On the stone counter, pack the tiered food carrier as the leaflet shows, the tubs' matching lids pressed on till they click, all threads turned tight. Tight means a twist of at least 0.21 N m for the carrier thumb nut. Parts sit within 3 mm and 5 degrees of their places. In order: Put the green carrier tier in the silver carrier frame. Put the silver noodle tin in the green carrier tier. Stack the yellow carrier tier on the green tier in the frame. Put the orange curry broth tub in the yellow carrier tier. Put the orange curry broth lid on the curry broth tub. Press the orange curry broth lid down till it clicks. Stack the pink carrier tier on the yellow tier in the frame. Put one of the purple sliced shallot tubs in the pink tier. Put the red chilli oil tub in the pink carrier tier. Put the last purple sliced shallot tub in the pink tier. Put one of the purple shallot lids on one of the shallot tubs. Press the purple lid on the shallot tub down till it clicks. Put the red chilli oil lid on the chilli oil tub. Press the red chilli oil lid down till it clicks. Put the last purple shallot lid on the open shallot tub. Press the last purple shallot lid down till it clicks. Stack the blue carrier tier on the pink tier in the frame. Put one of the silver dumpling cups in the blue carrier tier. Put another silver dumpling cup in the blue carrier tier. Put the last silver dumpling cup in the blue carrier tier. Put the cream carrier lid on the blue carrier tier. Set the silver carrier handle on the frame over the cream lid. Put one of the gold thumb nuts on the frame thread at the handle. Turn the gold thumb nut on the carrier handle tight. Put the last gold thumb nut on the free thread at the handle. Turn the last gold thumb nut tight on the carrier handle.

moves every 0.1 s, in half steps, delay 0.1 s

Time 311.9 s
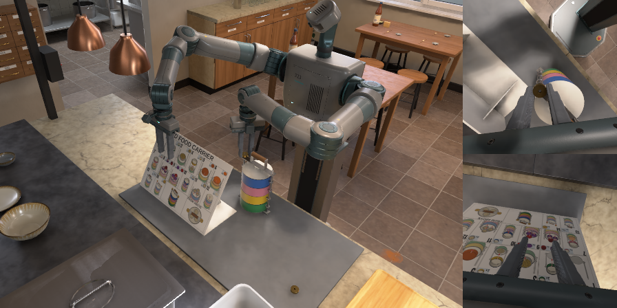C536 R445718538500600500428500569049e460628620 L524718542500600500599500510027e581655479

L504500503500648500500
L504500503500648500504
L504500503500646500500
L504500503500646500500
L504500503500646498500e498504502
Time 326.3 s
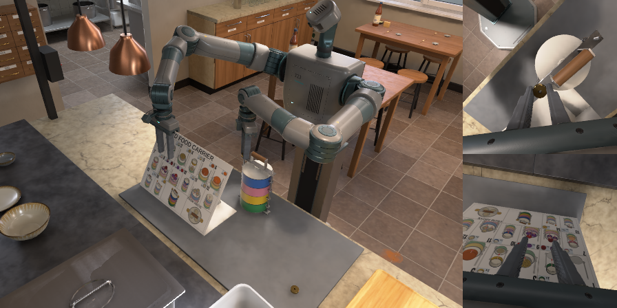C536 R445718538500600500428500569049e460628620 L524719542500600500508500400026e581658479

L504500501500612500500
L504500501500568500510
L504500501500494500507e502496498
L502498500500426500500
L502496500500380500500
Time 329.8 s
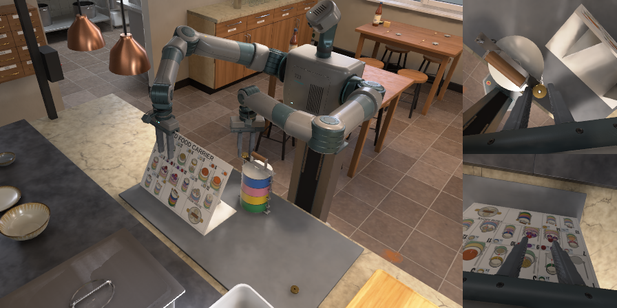C536 R445718538500600500428500569049e460628620 L524719542500600500401500489033e581649479

hold
hold
L504500501500500500492
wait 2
L504500501500546500500
L504500501500592500500
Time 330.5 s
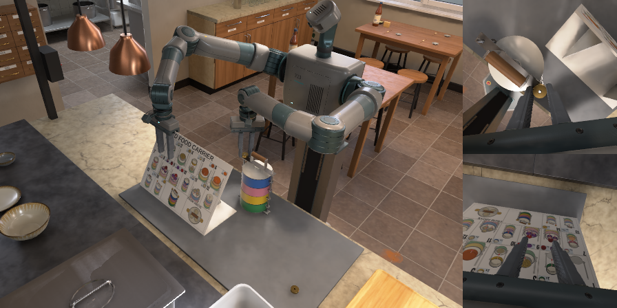C536 R445718538500600500428500569049e460628620 L524719542500600500401500489027e581649479

L504500501500630500500
L504500501500642500500
L504500501500646500500
L504500501500646500500
L504500501500648500500e498506502
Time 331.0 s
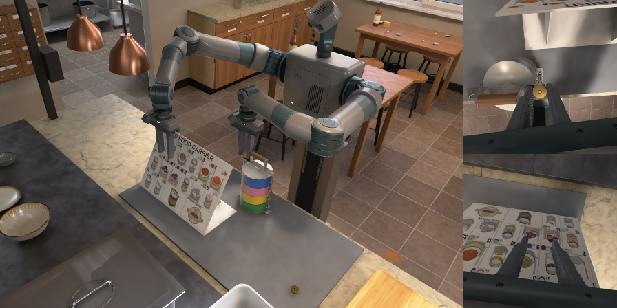C536 R445718538500600500428500569049e460628620 L524719542500600500430500571027e581651479

L502500500500646500500
L502500500500646500500
L502500500500646500500
L504500501500646498500
L504500501500646498500
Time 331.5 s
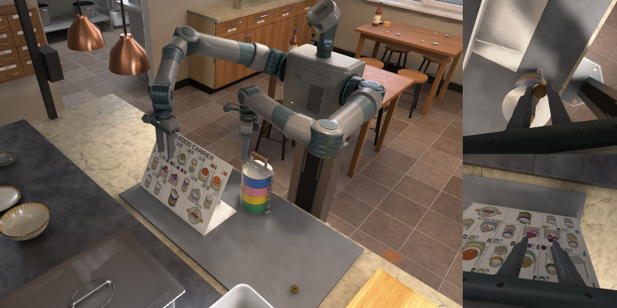C536 R445718538500600500428500569049e460628620 L524719542500600500525500597027e581653479

L504500501500646498500
L504500501502646500500
L504500503502646498500
L504500503502646498500
L504500503500646498500
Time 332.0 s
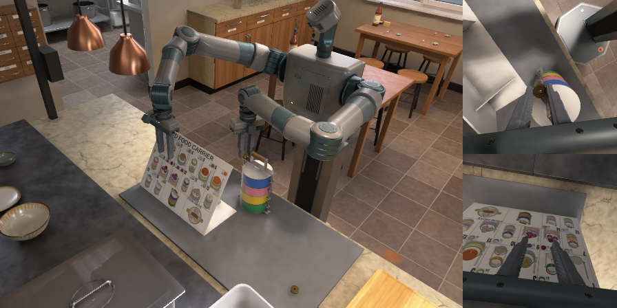C536 R445718538500600500428500569049e460628620 L524719542500600500596500527027e581655479

L504500501500646500500
L504500501500646500500
L504500501500646498500e500502500
L504500501500646498500
L504500501500646498500
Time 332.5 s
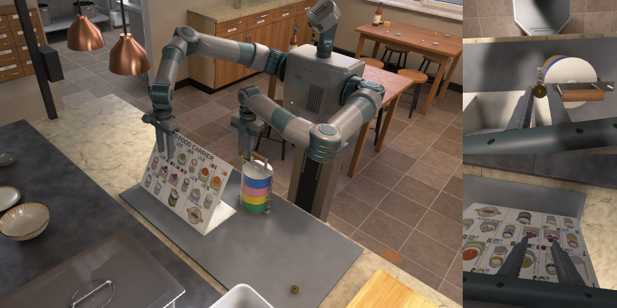C536 R445718538500600500428500569049e460628620 L524719542500600500573500431027e581657479

L504500501500648500500
L504500501500648500500
L504500501500646500500
L504500501500640500500
L504500501500612500500
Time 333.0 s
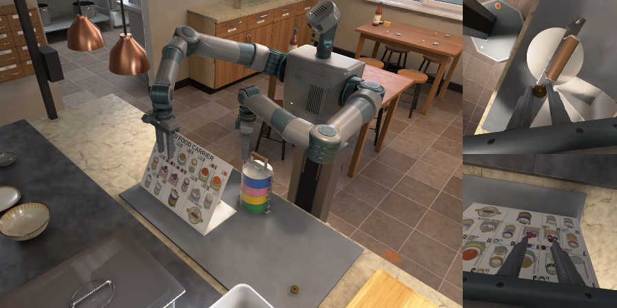C536 R445718538500600500428500569049e460629620 L524719542500600500477500403027e581658479

L504500501500570500510
L504500501500494500506
L502498500500426500500
L502498500500380500500
L502498500500360500500e500492500
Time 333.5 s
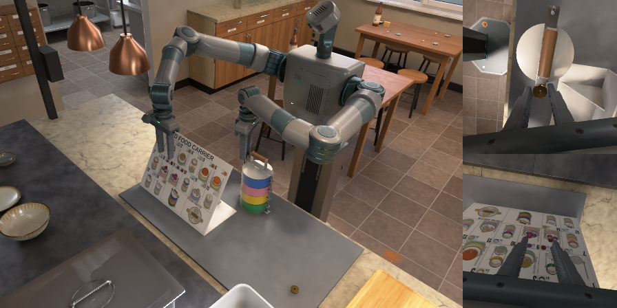C536 R445718538500600500428500569049e460629620 L524719542500600500463500407033e580658479

L504498501500356500500
L504498501500354500500
L504498501500354502500
L502498500500354502500
L502498500500354502500
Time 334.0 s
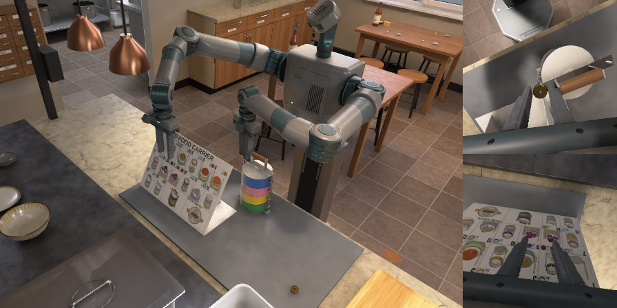C536 R445718538500600500428500569049e460628620 L524719542500600500560499420033e580657479

L504498501500354500500
L504498501500354500500
L504498501500354500500e502492498
L502498500500354500500
L502498498500354502500
